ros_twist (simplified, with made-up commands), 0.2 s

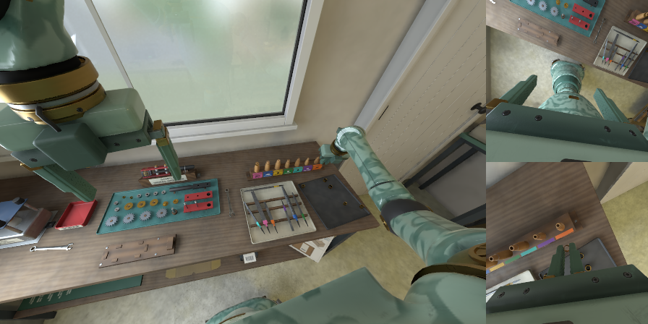R 533 -547 800, 31 -11 -94, -36 -93 0, 11. L 338 86 1156, 1 -1 -100, 0 -100 1, 110. Base. Camera 152 -25 1349, 65 -21 -73, -30 -95 0

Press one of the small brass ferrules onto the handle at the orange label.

right_twist: {linear: {x: 0.149, y: -0.034, z: 0.029}, angular: {x: -0.03, y: -0.02, z: -0.13}}
right_gripper: {position: 0.000}
left_twist: {linear: {x: 0.000, y: 0.000, z: 0.000}, angular: {x: 0.00, y: 0.00, z: 0.00}}
left_gripper: {position: 0.110}
cmd_vel: {linear: {x: 0.000, y: 0.000}, angular: {z: 0.00}}
